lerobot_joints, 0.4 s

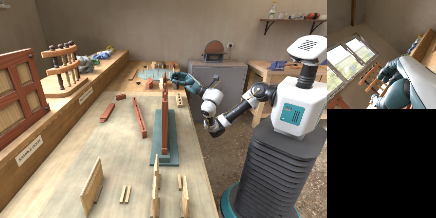R joints 39 28 117 -60 -76 121, 475 -472 325, 82 -54 17, -56 -77 30, 33, tips 15 23 124, 21 70 125, 4 72 125, -13 71 122, -28 73 109. Torso joints 211. Base. Camera 1136 147 598, -62 -65 -44, -73 69 1
{"j1.pos": 39.2, "j2.pos": 28.1, "j3.pos": 117.3, "j4.pos": -60.5, "j5.pos": -75.9, "j6.pos": 120.6, "grip.pos": 34, "thumb_x.pos": 15.3, "thumb_y.pos": 22.8, "thumb_z.pos": 124.0, "index_x.pos": 21.0, "index_y.pos": 70.2, "index_z.pos": 125.0, "middle_x.pos": 4.3, "middle_y.pos": 71.6, "middle_z.pos": 124.7, "ring_x.pos": -12.8, "ring_y.pos": 71.4, "ring_z.pos": 122.0, "little_x.pos": -27.5, "little_y.pos": 73.5, "little_z.pos": 109.2, "t1.pos": 211.3, "forward.pos": 0.0, "left.pos": 0.0, "turn_left.pos": 0.0}

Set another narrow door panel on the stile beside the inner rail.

{"j1.pos": 53.1, "j2.pos": 19.3, "j3.pos": 108.6, "j4.pos": -54.8, "j5.pos": -60.9, "j6.pos": 99.9, "grip.pos": 31, "thumb_x.pos": 15.4, "thumb_y.pos": 22.8, "thumb_z.pos": 123.8, "index_x.pos": 21.0, "index_y.pos": 70.5, "index_z.pos": 125.2, "middle_x.pos": 4.1, "middle_y.pos": 70.5, "middle_z.pos": 125.8, "ring_x.pos": -12.8, "ring_y.pos": 72.1, "ring_z.pos": 122.0, "little_x.pos": -27.5, "little_y.pos": 73.3, "little_z.pos": 109.2, "t1.pos": 211.3, "forward.pos": 0.2, "left.pos": 0.0, "turn_left.pos": 0.0}
